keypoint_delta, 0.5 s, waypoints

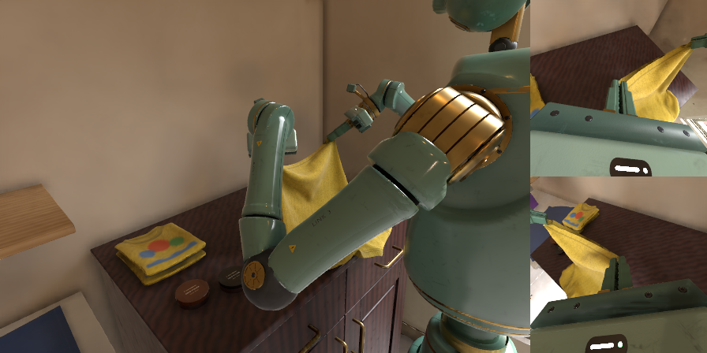R 197 227 942, -81 58 3, 4 1 100, 3. L 5 227 759, 0 58 81, 100 -1 1, 3. Base. Camera 487, -2 35 94, 100 6 0

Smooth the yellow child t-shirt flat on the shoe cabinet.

R487510502503505510507506519 L498511511491504500482504496 B500500500
